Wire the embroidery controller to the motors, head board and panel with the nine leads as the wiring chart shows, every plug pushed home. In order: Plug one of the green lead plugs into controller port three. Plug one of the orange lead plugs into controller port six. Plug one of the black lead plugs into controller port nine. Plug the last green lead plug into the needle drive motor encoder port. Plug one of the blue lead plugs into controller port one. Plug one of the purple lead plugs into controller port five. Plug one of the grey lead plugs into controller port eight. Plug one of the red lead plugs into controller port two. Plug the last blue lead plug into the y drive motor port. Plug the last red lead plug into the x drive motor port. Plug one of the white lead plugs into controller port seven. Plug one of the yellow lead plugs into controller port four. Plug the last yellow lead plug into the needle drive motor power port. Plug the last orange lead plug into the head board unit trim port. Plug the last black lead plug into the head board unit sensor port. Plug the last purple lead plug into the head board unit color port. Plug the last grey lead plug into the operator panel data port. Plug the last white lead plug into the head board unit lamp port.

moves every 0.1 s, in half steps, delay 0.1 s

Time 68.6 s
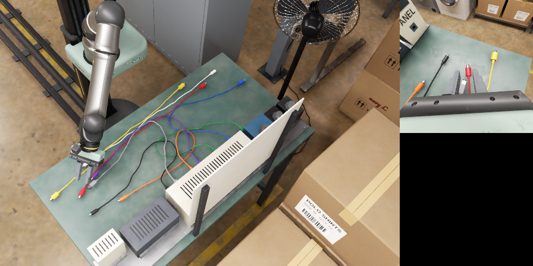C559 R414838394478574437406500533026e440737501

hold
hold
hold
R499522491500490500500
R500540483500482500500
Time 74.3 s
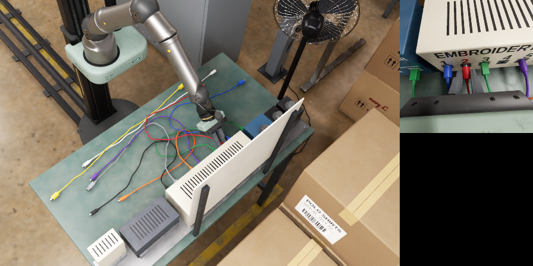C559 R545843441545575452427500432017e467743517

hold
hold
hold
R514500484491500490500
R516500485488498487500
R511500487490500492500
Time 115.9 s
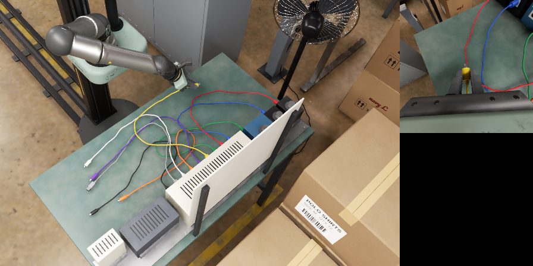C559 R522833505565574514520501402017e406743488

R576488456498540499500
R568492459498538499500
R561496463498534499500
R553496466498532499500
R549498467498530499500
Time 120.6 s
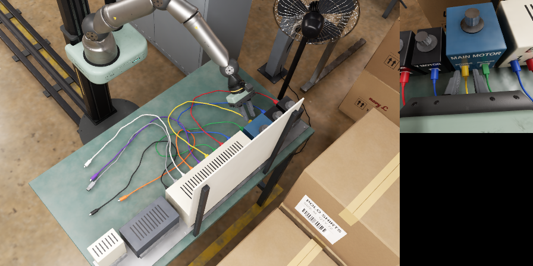C559 R571835471542573447422500438026e481745546

R403480441500544500500
R392488424500544500500
R394490424500542500500
R392492422501540503500
R392494422501538503500
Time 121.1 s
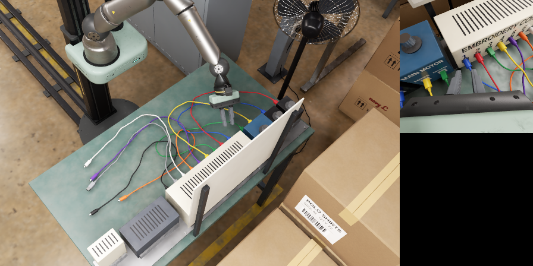C559 R547830456521573435405501470021e479742548

R394494423500538500500e491496471
R394492424500538500500e491498467
R392496424500538500500e496504464
R394500423499538502500e500510460
R398502424499538502500
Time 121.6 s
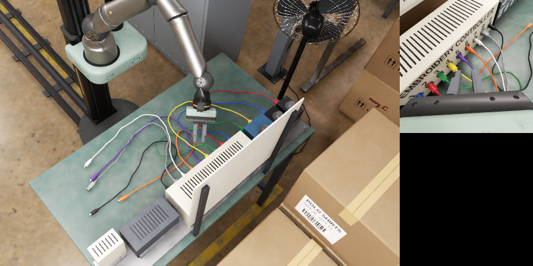C559 R517829434496574433400501507021e476741540

R396504423500538500500
R396506423500538500500
R396508423500538500500
R398508424500538500500
R398510424500538500500
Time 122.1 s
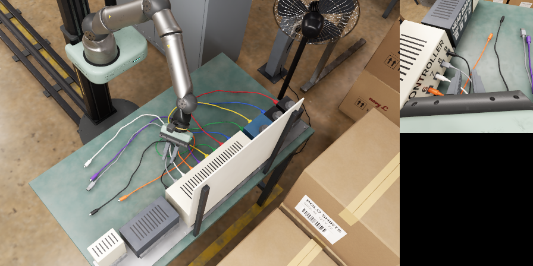C559 R485830411469574440411500546021e476749521

R400512425500538500500
R401514427500538500500
R409520434500536500500
R421528443500536500500
R446538461500532500500
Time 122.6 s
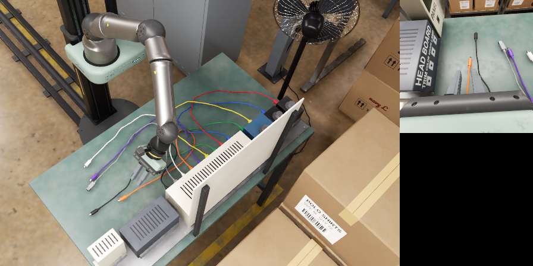C559 R458835391450574455433500574021e471763499

R469542480500524500500
R488526493500514500500
hold
hold
hold
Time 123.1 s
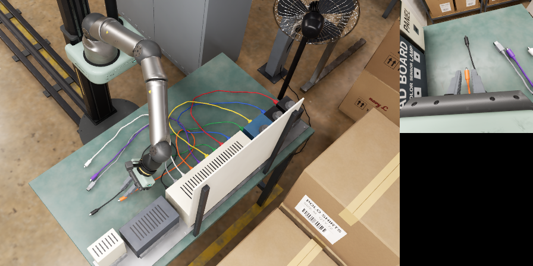C559 R452841387444575464446500584021e469771493

hold
R500500500
R496510499498498499500
R493530495498494499500
R491542495500494500500
R493542495
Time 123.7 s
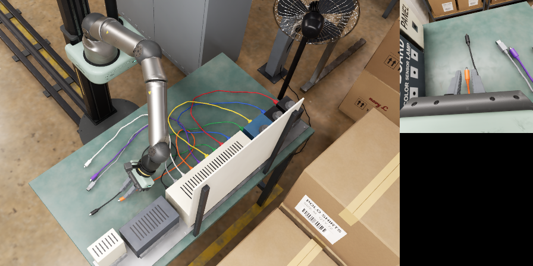C559 R451847386445574462443500582021e470772493

R496534499500498500500
R500524500
R500514500
hold
hold
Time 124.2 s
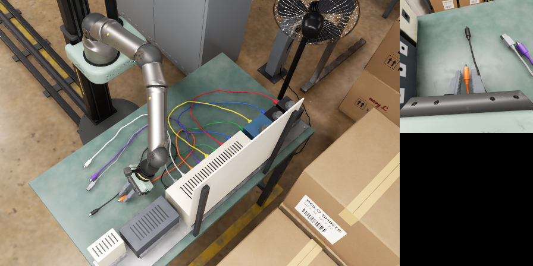C559 R450853386445574461443500582021e470775492

R500500500500500500479
hold
hold
hold
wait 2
R500484500
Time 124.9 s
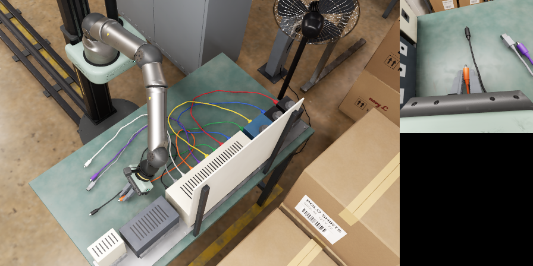C559 R450853386445574461443500582012e470775492

R502464501500498500500
R504440501500490500500
R508426503500478500500
R515434501500464500500
R519454501500452500500
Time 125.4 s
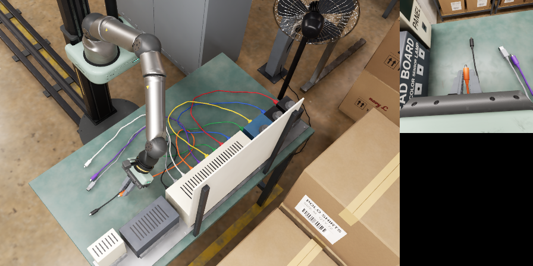C559 R452837386453574453429500571012e468762498

R523474500500448500500
R523486500500446500500
R523494500500446500500
R525496501500448500500
R527496502500448500500
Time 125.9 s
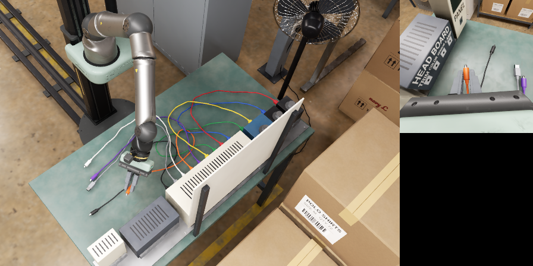C559 R458833386478574436405500532012e461749503

R525496503500446500500
R525496503501446498500
R525498503501446498500
R525498501500446500500
R527498502501446498500
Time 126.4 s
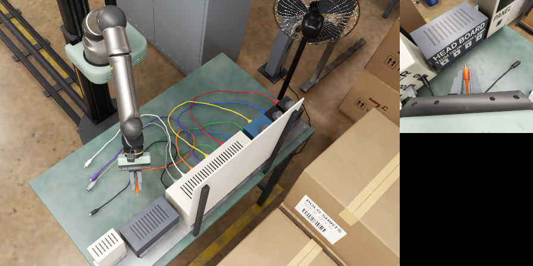C559 R466833387515574434403499476012e434738496

R527504502501446498500
R527512497501448498500
R528528489501454498500
R525542479501462498500
R524542475501476498500
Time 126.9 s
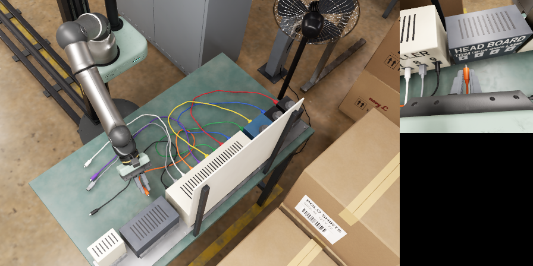C559 R474838385543574448423499436012e405750481

R522532474501488498500
R514518486
hold
hold
R500502500500500500500
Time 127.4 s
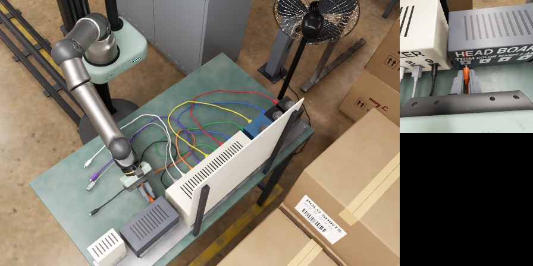C559 R477842382546574450427500432012e403758476

hold
R503500497
R507498494
R508500490
R510500489
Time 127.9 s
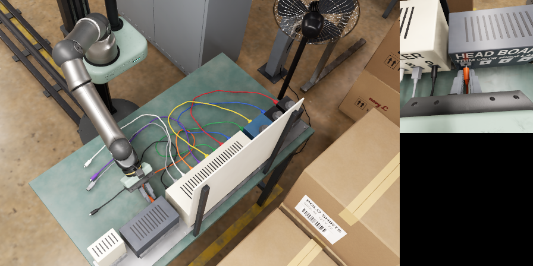C559 R478842381546574451427500432012e404759476

R514500484
R518500481
R515500482
hold
hold
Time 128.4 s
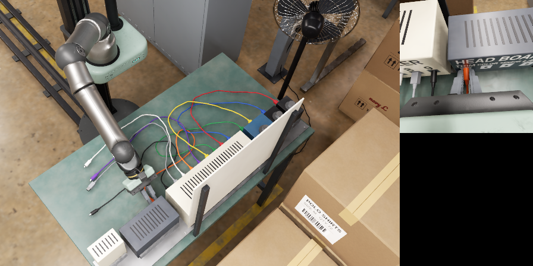C559 R480842379545575452427500432012e406761474

R504500495
R503500499497500497510
R501500498
hold
R500500500
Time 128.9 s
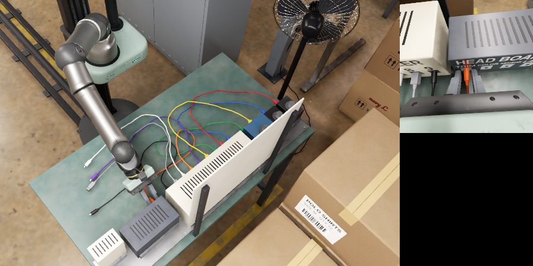C559 R480842379546574451427500432022e406761474

R499496504
R490480509e486486510
R483462517500502500500e482470521
R476458519500516500500e510444536
R469466514500532500500e548428548
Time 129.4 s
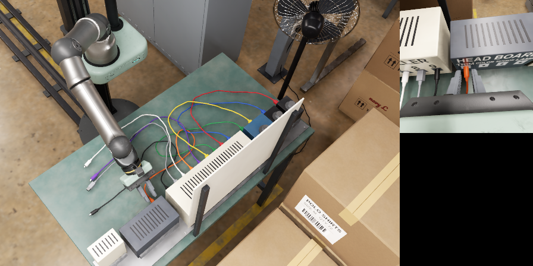C559 R477837381545573449425500434022e403757477

R460476504499544502500e577432552
R448486496501552503500
R443492492502554501500
R440494489500554500500
R437496487500556500500
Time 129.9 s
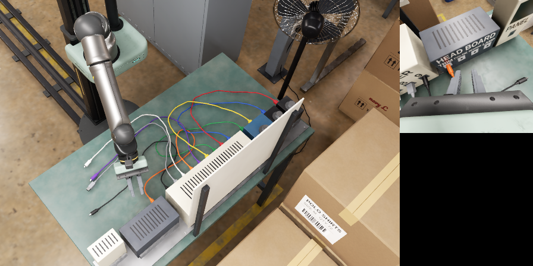C559 R462832381516574435403501477022e428741492

R438498488499556502500
R440498489499554502500
R440502489501556503500
R438504488501556503500
R442506489499554502500
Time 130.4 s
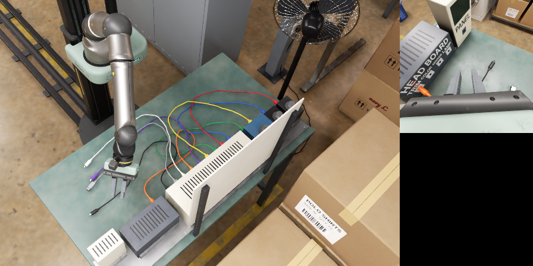C559 R445832378480574436404500530022e448746495

R442508489500554500500
R442512489500554500500
R446518491501550503500
R457526490501544503500
R467536490500538500500
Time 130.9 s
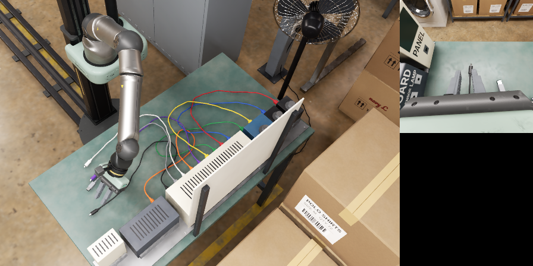C559 R431836375453574453429500571022e454761488

R477542492500528500500
R489526496500514500500
R496508499
hold
hold
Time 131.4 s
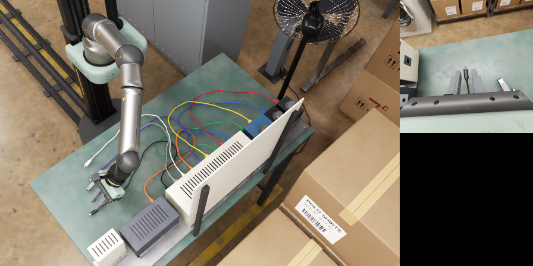C559 R427841374447574459439500580022e454768483

R496520492500494500500
R490540488500490500500
R489546490
R495538496
R501528498
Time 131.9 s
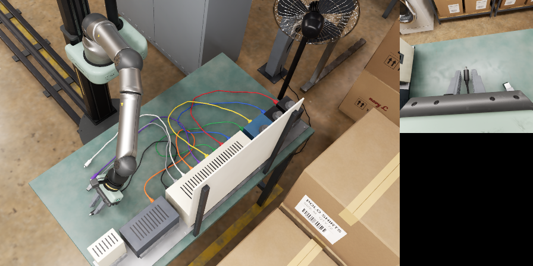C559 R426849372449574457436500577022e454771481

R500520500500498500500
hold
hold
R500500500
R500500500500500500478
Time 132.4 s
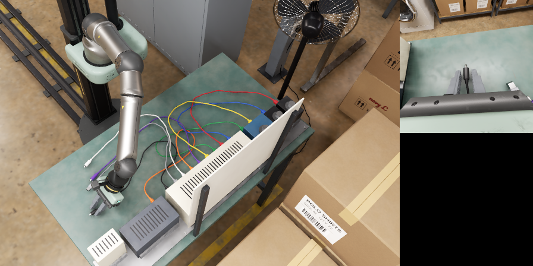C559 R426853372449574457435500576022e454773481

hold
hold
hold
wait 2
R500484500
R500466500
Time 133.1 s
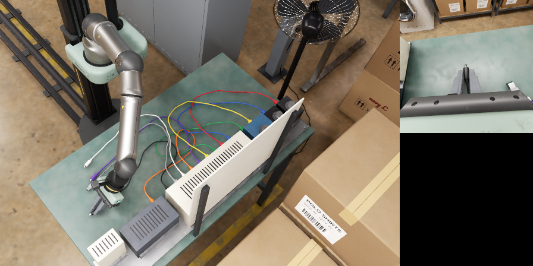C559 R426851372449574457435500576012e454773481

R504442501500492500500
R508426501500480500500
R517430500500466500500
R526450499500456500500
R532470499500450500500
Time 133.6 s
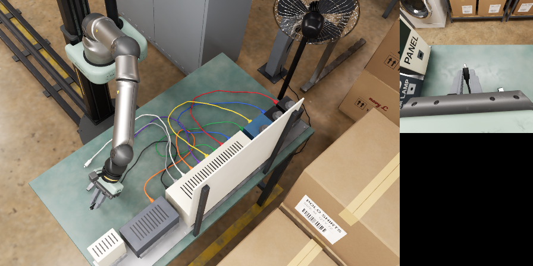C559 R429835372461574446419500559005e450757488

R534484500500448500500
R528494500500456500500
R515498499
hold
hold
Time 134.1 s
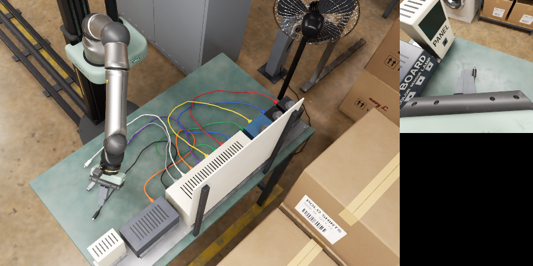C559 R435833372478574436405500532000e443749490

hold
R490500505500508500511
R480504508500516500521
R475518504500518500500
R474534497500518500500
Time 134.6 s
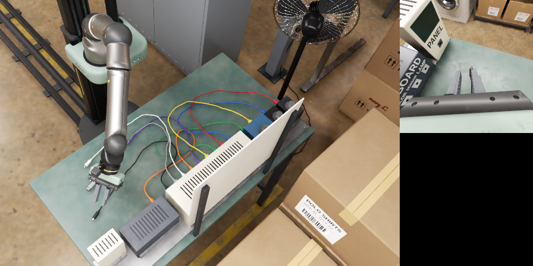C559 R432834373473574439409500541021e446751490

R479538492500512500500
R490534492
R496520494
hold
R500500500
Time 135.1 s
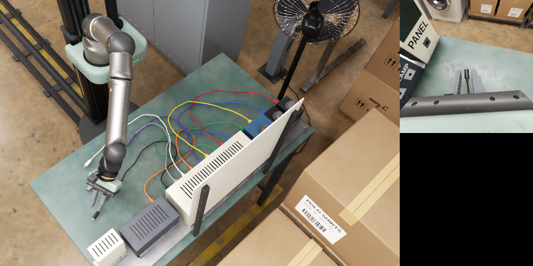C559 R429841371469574440411500546021e447756487

hold
R498504499
R496520494
R494538487
R494544487
R498538495
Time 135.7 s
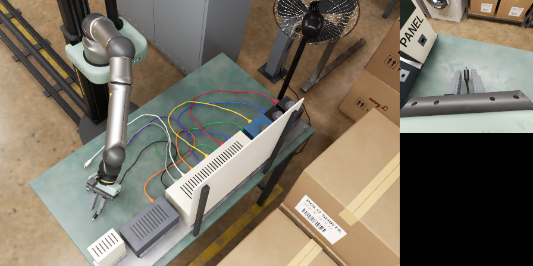C559 R428848369469574441411500546021e447761483

R501526498
R500518500
R500510500
hold
hold
